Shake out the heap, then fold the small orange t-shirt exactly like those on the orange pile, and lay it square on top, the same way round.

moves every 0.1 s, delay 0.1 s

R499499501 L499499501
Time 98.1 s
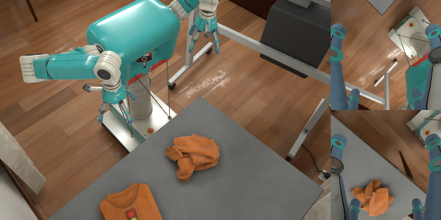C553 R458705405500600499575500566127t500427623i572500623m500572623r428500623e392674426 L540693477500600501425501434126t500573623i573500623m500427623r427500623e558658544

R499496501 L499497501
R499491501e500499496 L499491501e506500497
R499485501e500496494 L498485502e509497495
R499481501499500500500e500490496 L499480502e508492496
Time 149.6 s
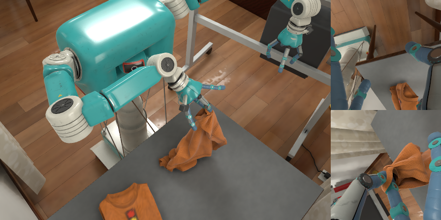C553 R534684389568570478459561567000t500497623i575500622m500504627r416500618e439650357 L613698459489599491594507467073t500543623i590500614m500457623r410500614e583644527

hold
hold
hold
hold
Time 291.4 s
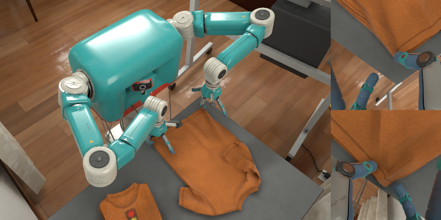C553 R492756405500600500425500434039t500474623i595500609m500526623r404500609e451694345 L548749443500600500425500434036t500525623i596500608m500475624r405500610e597683494

R500491500 L506486474
R500491501 L508487471
R499491501 L508489469
R499491501i502500498r498500498 L508491468e493497479
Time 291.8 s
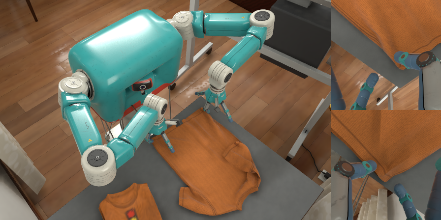C553 R492753405500600500425500434040t500474623i595500610m500527623r405500610e451692345 L550744432500600500425500434036t500525623i596500608m500475624r405500610e596681488

R499491500 L508494470e493499480
R500490500 L508497472e494502482
R499490500 L508499473e493503481
R499491499 L508499474e493501483
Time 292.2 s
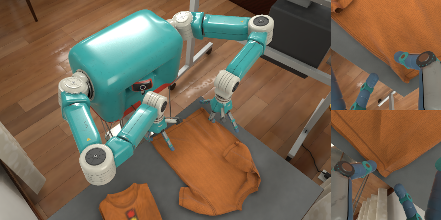C553 R491749405500600500425500434040t500474623i595500610m500527623r405500610e451690345 L554742418500600501425500434036t500525623i596500608m500475624r405500610e593681479

R499492499 L508500474e493504483
R499491498 L508501474e492504482
R498491498 L508502476e492505483
R498491498 L508502476
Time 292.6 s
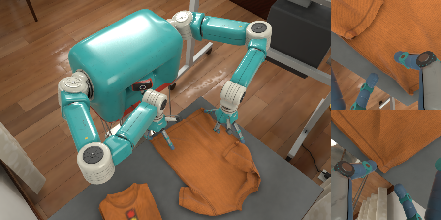C553 R491746404500600500425500434040t500474623i595500610m500527623r405500610e450687344 L558742407500600500425500434036t500525623i596500608m500475623r405500610e589682471

R498492498 L508503477
R499492497 L508504477
R499493497 L507505478
R498493498 L507506480
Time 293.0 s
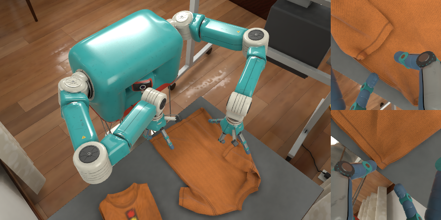C553 R491743403500600500425500434040t500474623i595500610m500527623r405500610e448685344 L561744396500600500425500434036t500525623i596500608m500475624r405500610e585684464

R498493498 L507507481
R498494498 L506506483
R499496499 L503503490
hold
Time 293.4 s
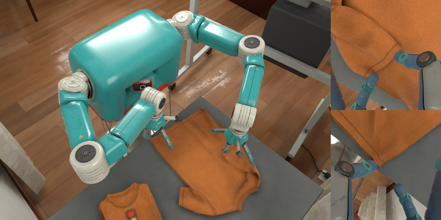C553 R490740401500600500425500434040t500474623i595500610m500527623r405500610e446684343 L564747387500600500425500434036t500525623i596500608m500475624r405500610e581688458

hold
hold
L500502500
L500506500
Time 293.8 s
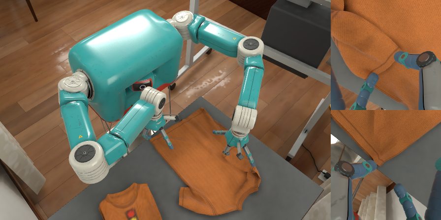C553 R490740401500600500425500434040t500474623i595500610m500527623r405500610e446684343 L565748387500600500425500434036t500525623i596500608m500475624r405500610e580688457

L500509501
L500510501
L500510501
L500511501
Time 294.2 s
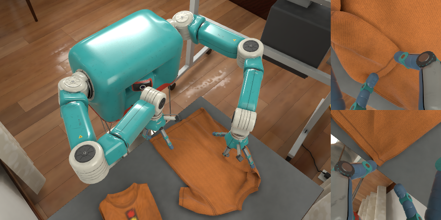C553 R490740401500600500425500434040t500474623i595500610m500527623r405500610e446684343 L565752387500600500425500434036t500525623i596500608m500475624r405500610e580690457

L501511500
L501510500
L500508501
L500507501
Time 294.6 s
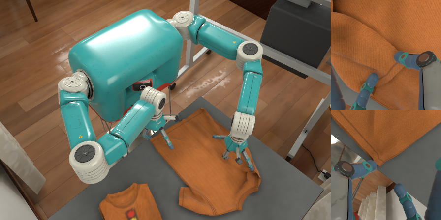C553 R490740401500600500425500434040t500474623i595500610m500527623r405500610e446684343 L565757387500600500425500434036t500525623i596500608m500475624r405500610e580693457

L500504501
hold
hold
L500499500
L500500500
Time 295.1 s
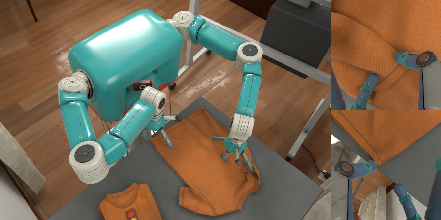C553 R490740401500600500425500434040t500474623i595500610m500527623r405500610e446684343 L565760387500600500425500434036t500525623i596500608m500475623r405500610e580694457

Lm500500499
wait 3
Lt500499500m500501500r499500499
Lt500494498i498500502m500509497r500500499
Lt500488495i495500504m500516493r502500502
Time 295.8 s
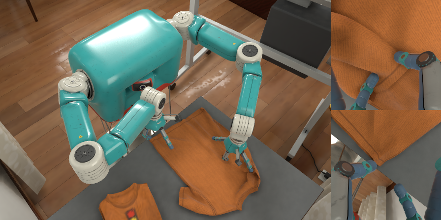C553 R490740401500600500425500434040t500474623i595500610m500527623r405500610e446684343 L566760387500600500425500434034t500524623i596500608m500476622r406500610e580694457

Lt500485493i495500504m500521490r504500503
Lt500489495i495500504r505500504
Lt500494498i495500504m500509497r505500504
Lt500496500i495500504r506500504
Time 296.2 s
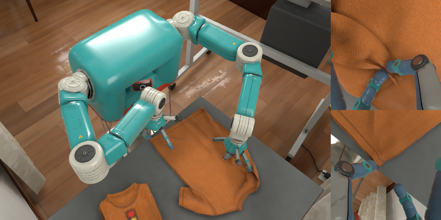C553 R490740401500600500425500434040t500474623i595500610m500527623r405500610e446684343 L566760387500600500425500434001t500509617i591500613m500495614r411500614e580694457

Lt500496499i494500504m500505499r504500502
Lt500493498i494500504m500507498r502500501
Lt500491497i494500504m500509497r504500502
Lt500490496i494500503m500510496r506500503
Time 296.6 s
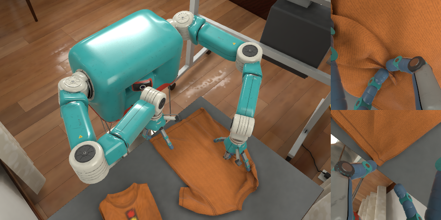C553 R490740401500600500425500434040t500474623i595500610m500527623r405500610e446684343 L566760387500600500425500434000t500509619i585500617m500496616r416500617e580694457

Lt500488495i495500503m500512495
Lt500488494i496500502m500512493r505500503
Lt500487493i496500502m500513492r504500502
Li497500501m500514491
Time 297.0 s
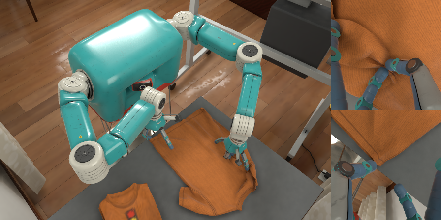C553 R490740401500600500425500434040t500474623i595500610m500527623r405500610e446684343 L566760387500600500425500434000t500508622i579500620m500496619r422500621e580694457

Lt500487492
Li498500501
hold
L500498501
L500495501
L500491501
L501489501
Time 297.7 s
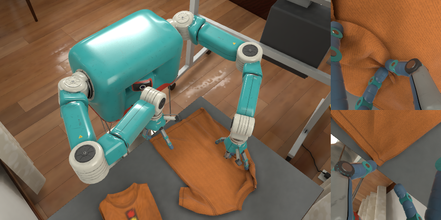C553 R490740401500600500425500434040t500474623i595500610m500527623r405500610e446684343 L566759387500600500425500434000t500508622i576500622m500495619r424500622e581694457

L501489502
L501489502
L501488501
L501488501
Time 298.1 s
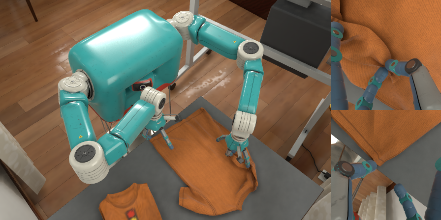C553 R490740401500600500425500434040t500474623i595500610m500527623r405500610e446684343 L566755387500600500425500434000t500508622i576500622m500495619r424500622e581692457

L501489501
L501491501
L501493501
L501495501
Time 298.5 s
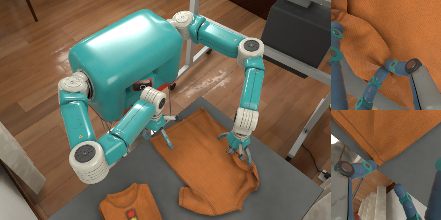C553 R490740401500600500425500434040t500474623i595500610m500527623r405500610e446684343 L567751387500600500425500434000t500508622i576500622m500495619r424500622e581690458

hold
hold
hold
hold
L503494501499501501500
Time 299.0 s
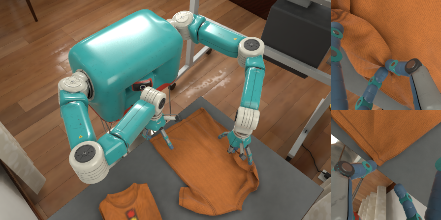C553 R490740401500600500425500434040t500474623i595500610m500527623r405500610e446684343 L567750387500600500425500434000t500508622i576500622m500495619r424500622e581689458

L506489502498502502500
L509486502498503503500
L509487502498503504500
L510487503498503504500
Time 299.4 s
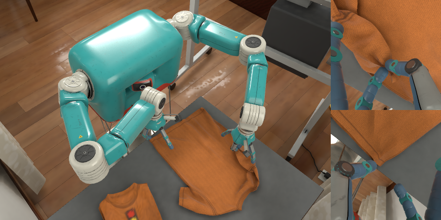C553 R490740401500600500425500434040t500474623i595500610m500527623r405500610e446684343 L570746388496600498423496437000t500508622i576500622m500495619r424500622e583688460

L511488504497504503500
L512490504497504503500
L513493504497504504500
L514495505497504505500
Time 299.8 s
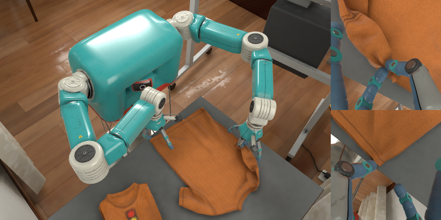C553 R490740401500600500425500434040t500474623i595500610m500527623r405500610e446684343 L575742389491599494420489441000t500508622i576500622m500495619r424500622e585688464

L515496506496504506500
L515498507496504506500
L516498507496505506500
L516498507495505507500
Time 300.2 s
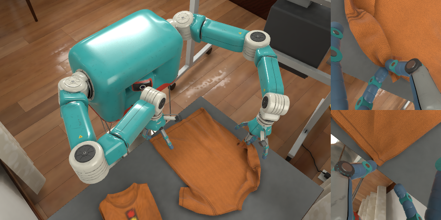C553 R490740401500600500425500434040t500474623i595500610m500527623r405500610e446684343 L582741391481598490418479448000t500508622i576500622m500495619r424500622e589690468

L516499507495505507500
L516501507496504506500
L515503507496504506500
L514507507496505506500
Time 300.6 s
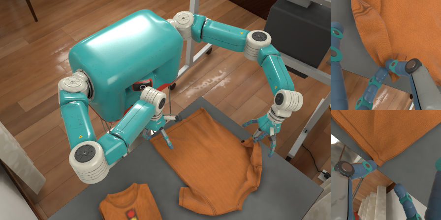C553 R490740401500600500425500434040t500474623i595500610m500527623r405500610e446684343 L589742394471594485417467455000t500508622i576500622m500496619r424500622e591693472

L514510507496505506500
L512511506496504505500
L511512505497504505500
L509512505497503504500
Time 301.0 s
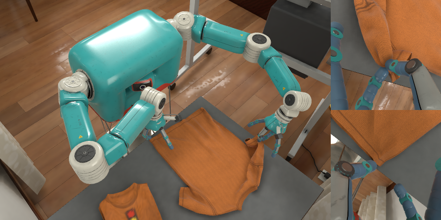C553 R490740401500600500425500434040t500474623i595500610m500527623r405500610e446684343 L594747396461590482418457463000t500508622i576500622m500496619r424500622e592698474

L508511504498502503500
L507510504498502502500
L505510504499502502500
L504511503499502502500
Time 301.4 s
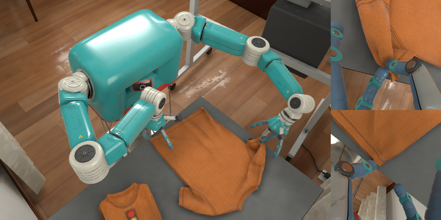C553 R490740401500600500425500434040t500474623i595500610m500527623r405500610e446684343 L598752398456588481418452467000t500508622i576500622m500496619r424500622e592702474

L503510503
L502505502499500501500
hold
hold
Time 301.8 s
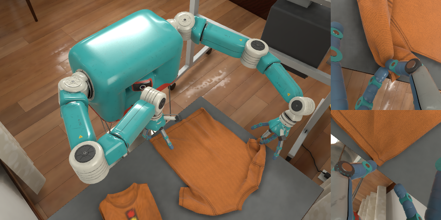C553 R490740401500600500425500434040t500474623i595500610m500527623r405500610e446684343 L599756398454587480419450469000t500508622i576500622m500496619r424500622e591704473

hold
L499499501
hold
L501499500500501499500
L503499498501503498500
L504499497502505497500
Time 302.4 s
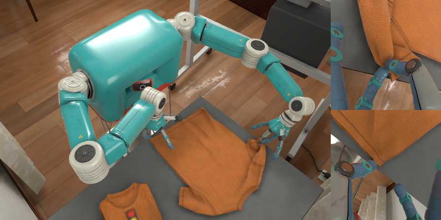C553 R490740401500600500425500434040t500474623i595500610m500527623r405500610e446684343 L599756398454587480419450469000t500508622i576500622m500496619r424500622e591705473

L504500496502505497500
L504501497502505496500
L505500497501505496500
L504499497501505497500
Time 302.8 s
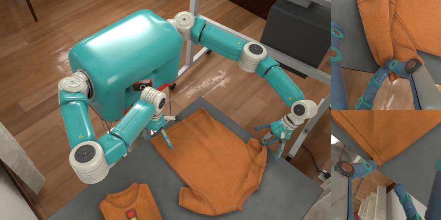C553 R490740401500600500425500434040t500474623i595500610m500527623r405500610e446684343 L601757397457589486415455474000t500508622i576500622m500496619r424500622e587703466

L504500497502505497500
L503499498502503497500
hold
L500498501
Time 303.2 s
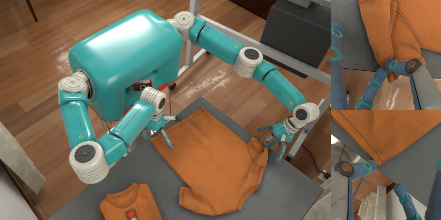C553 R490740401500600500425500434040t500474623i595500610m500527623r405500610e446684343 L603757395460591491411459479000t500508622i576500622m500496619r424500622e582702459

hold
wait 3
Lt500489493i502500499m500512492r498500499
Lt500498497i510500495m500502498r490500495
Lt500508501i515500491m500489503r488500493
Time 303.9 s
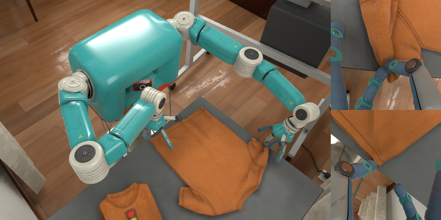C553 R490740401500600500425500434040t500474623i595500610m500527623r405500610e446684343 L604757395461591491411460478000t500508622i576500622m500496619r424500622e582702459

Lt500511501i514500491m500485504r486500491
Lt500511502i510500493m500484504r489500492
Lt500506501i508500494m500491502r491500493
Lm500497501
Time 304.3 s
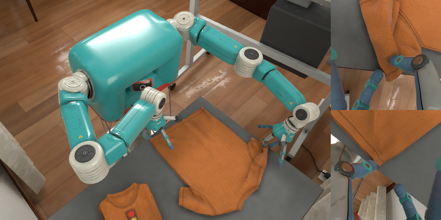C553 R490740401500600500425500434040t500474623i595500610m500527623r405500610e446684343 L604757395461591491411460478021t500518623i592500613m500483622r409500613e582702459

hold
Li502500498
Lt500499500
Li502500498
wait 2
L500499501500501498500
L502500501501502495500
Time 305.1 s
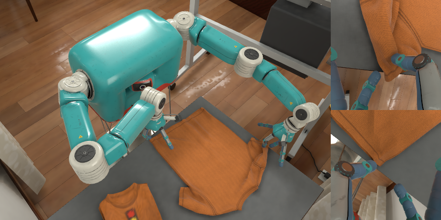C553 R490740401500600500425500434040t500474623i595500610m500527623r405500610e446684343 L604757395461591491411460478026t500520623i594500610m500480623r404500609e582702459

L504500501501501493500
L505499500501501493500
L506499501502502493500
L507499500502502493500
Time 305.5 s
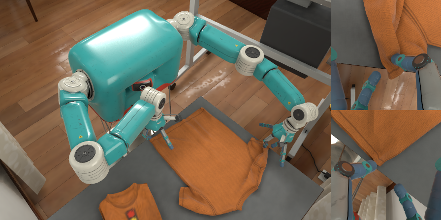C553 R490740401500600500425500434040t500474623i595500610m500527623r405500610e446684343 L606758396468595493408468480026t500520623i594500610m500480623r404500609e583701460

L509499501501501494500
L512498501501500495500
L512497501501500497500
L511498501500500497500
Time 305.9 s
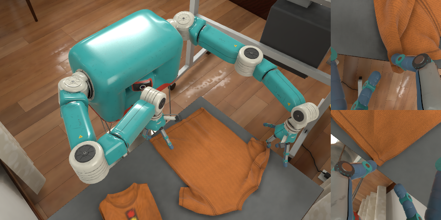C553 R490740401500600500425500434040t500474623i595500610m500527623r405500610e446684343 L610758396477597496405476481026t500520623i594500610m500480623r404500609e581700458

L509497502500500497500e482500481
L506492500500500497500e498496500
L499487499499500496500e522492524
L498484503499500495500e527489532
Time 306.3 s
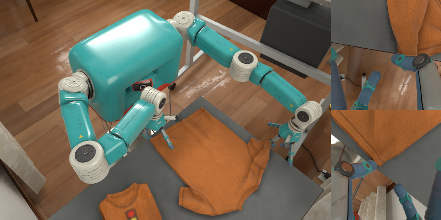C553 R490740401500600500425500434040t500474623i595500610m500527623r405500610e446684343 L614756395481598495404481481026t500519623i594500610m500480623r404500609e577699452

L497479501498500495500e516487524
L495482499499499496500e509489512
L496484498499499496500
L495487498499500496500
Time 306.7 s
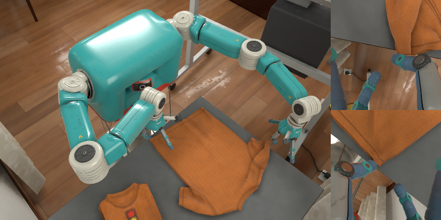C553 R490740401500600500425500434040t500474623i595500610m500527623r405500610e446684343 L613749395488599494403487481026t500519623i594500610m500480623r404500609e585694462

L493487497500500495500
L490489496501500495500
L489490495501500496500
L489490495500500496500
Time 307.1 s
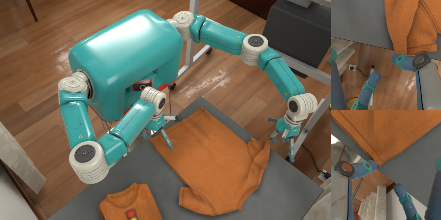C553 R490740401500600500425500434040t500474623i595500610m500527623r405500610e446684343 L610745394495600494402494481026t500519623i594500610m500480623r404500609e586691464

L487491494500500496500
L487493494501500497500
L486494493501500497500
L486494493500500497500
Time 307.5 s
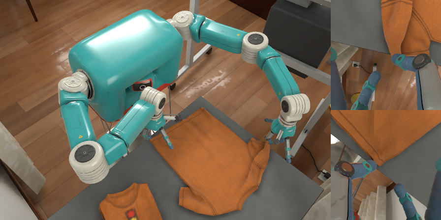C553 R490740401500600500425500434040t500474623i595500610m500527623r405500610e446684343 L606742391501600495402499481026t500519623i594500610m500480623r404500609e586688464

L487495495500500497500
L492497497
L497498499
hold
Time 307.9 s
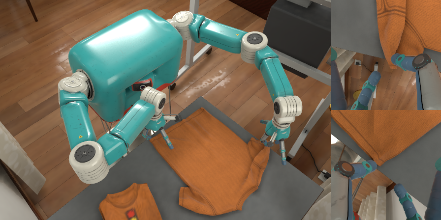C553 R490740401500600500425500434040t500474623i595500610m500527623r405500610e446684343 L601740389505600495402503481026t500519623i594500610m500480623r404500609e584687462

hold
L497498496500502498500
L495499491501505496500
L493500489501506495500
